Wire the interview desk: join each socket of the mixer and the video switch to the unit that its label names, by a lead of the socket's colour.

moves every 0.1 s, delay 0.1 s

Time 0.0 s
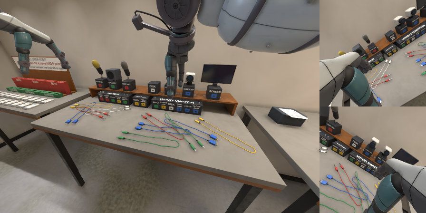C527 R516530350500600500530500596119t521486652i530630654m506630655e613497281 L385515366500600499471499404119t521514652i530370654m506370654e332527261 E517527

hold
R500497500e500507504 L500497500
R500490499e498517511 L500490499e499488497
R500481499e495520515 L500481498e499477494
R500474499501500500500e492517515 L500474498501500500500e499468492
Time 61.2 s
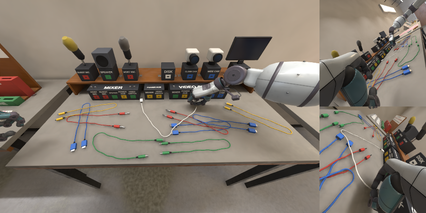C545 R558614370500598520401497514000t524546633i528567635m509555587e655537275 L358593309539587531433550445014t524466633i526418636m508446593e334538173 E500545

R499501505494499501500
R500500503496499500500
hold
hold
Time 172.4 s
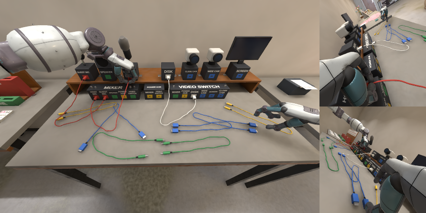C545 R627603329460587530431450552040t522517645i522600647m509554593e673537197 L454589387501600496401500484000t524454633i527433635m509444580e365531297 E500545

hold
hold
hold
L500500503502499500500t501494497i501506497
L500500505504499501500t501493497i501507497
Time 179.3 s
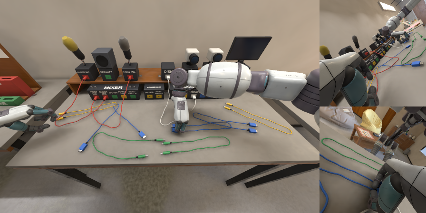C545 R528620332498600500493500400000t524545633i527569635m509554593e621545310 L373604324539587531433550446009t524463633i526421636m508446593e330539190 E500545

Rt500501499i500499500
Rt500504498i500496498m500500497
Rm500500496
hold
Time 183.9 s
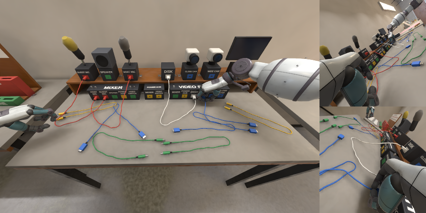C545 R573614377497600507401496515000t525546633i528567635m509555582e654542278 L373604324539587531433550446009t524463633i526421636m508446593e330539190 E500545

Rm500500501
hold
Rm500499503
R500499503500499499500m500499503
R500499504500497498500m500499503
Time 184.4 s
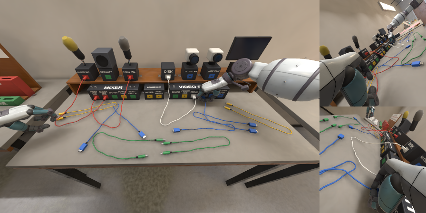C545 R573614377497600507401496515000t525546634i528567635m509555583e654542278 L373604324539587531433550446009t524463633i526421636m508446593e330539190 E500545

R500499507m500500503
R501500509
R502500512e494497509
R502500513500500500500
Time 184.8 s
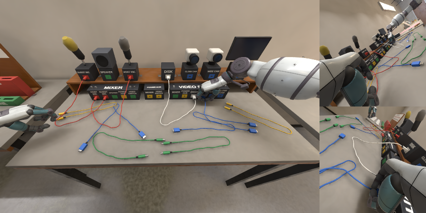C545 R573613379499600507401498512000t526546633i528567635m509554587e653542280 L373604325539587531433550446009t524463633i526421636m508446593e330539190 E500545

R502498514
R502497511
R501498512
R500500513
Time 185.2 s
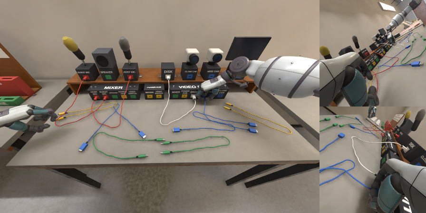C545 R573613380499600507401498511000t526546633i528566635m509554587e651541282 L373604325539587531433550446009t524463633i526421636m508446593e330539190 E500545

R502502514
R504503513
R506502513
R507500513
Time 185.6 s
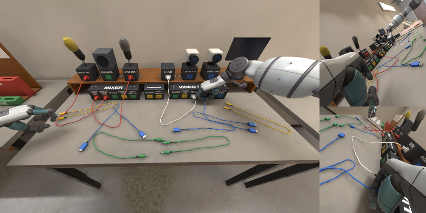C545 R573614381499600507401498511000t527546633i528566635m509554587e651542282 L373604325539587531433550446009t524463633i526421636m508446593e330539191 E500545

R505500514
R503500514
R503500514500501500500
R503500514
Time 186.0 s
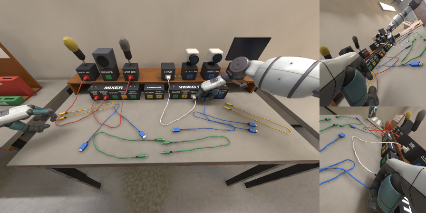C545 R573614381499600507401498511000t527546633i528566635m509554587e651542282 L373604325539587531433550446009t524463633i526421636m508446593e330539191 E500545

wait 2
R501500507
R500500501
R499500500t498501499i500501499m500500502
Rt498496500i499507500m500500503
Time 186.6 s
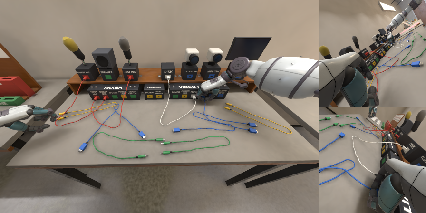C545 R573614380499600508401498511000t526546633i528566635m509554587e652542280 L373604325539587531433550446009t524463633i526421636m508446593e330539190 E500545

R499500501t498492500i498512500
Rt498492501i498512501m500500503
Rt498493501i499509501
Rt499495500i500502500m500500502
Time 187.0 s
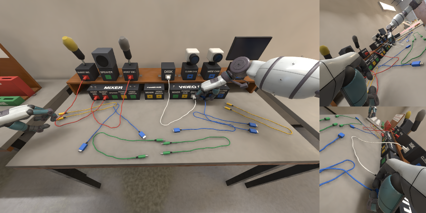C545 R573613379499600508401498512005t525540633i526577635m509554591e652542280 L373604324539587531433550446009t524463633i526421636m508446593e330539190 E500545

hold
R499499499t500500499
R500489495t500502500m499500501
R499479489500498500500t500499500i499502500e506489492
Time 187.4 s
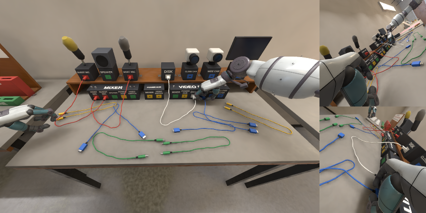C545 R573613379499600507401498512011t524536633i526579635m509554592e652541280 L373604324539587531433550446009t524463633i526421636m508446593e330539190 E500545

R493473482500492500500t500499500e504487495
R484475477499484500500
R476480474499475499500i500501500
R471486473498470499500
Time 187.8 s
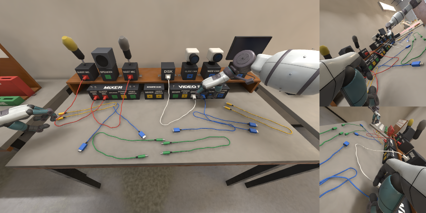C545 R571605374498600507400498505012t524535633i526581635m508554593e653537278 L373604324539587531433550446009t524463633i526421636m508446593e330539190 E500545

R469490473498468499500e483497523
R469491473498468500500e482496523
R468492471499467499500e481496523
R468495470499467499500e478499526
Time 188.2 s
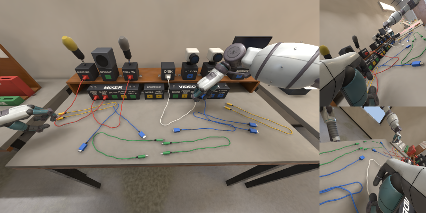C545 R558599362497600505408499460012t524535633i526581635m508554593e648536285 L373604324539587531433550446009t524463633i526421636m508446593e330539189 E500545

R469499471499468499500e476500527
R469502472498468499500e474501527
R469504472498468499500e473501527
R469507471499467499500e470502528
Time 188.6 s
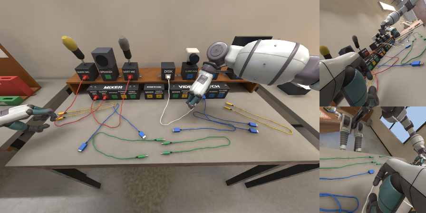C545 R546598350496600503434500425012t524535633i526581635m508554593e640536295 L373604324539587531433550446009t524463633i526421636m508446593e330539189 E500545

R469511470499467498500e471504526
R469510471500468498500e468502526
R470513471500469499500e469504524
R473515474500471499500e468505523
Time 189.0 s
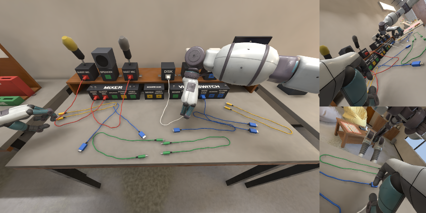C545 R534602339497600501473500404012t524535633i526581635m508554593e628537305 L373604324539587531433550446009t524463633i526421636m508446593e330539190 E500545

R482520482499480499500e477509516
R490523491500490499500e486510509
R498516498500497500500
R500507499
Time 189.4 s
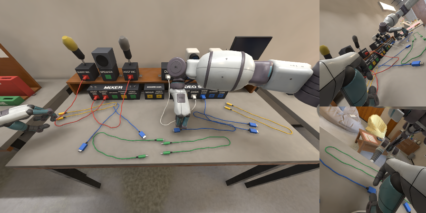C545 R527608331499600500502500400012t524535633i526581635m508554593e619540311 L373604324539587531433550446009t524463633i526421636m508446593e331539190 E500545

hold
hold
hold
R503505494
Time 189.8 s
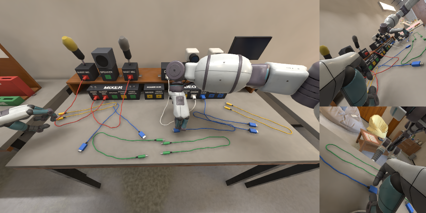C545 R526611331498600500503500400012t524535633i526581635m508554593e619541312 L373604324539587531433550446009t524463633i526421636m508446593e330539190 E500545

R507511488
R508516486
R506516489500499500500
R503516494
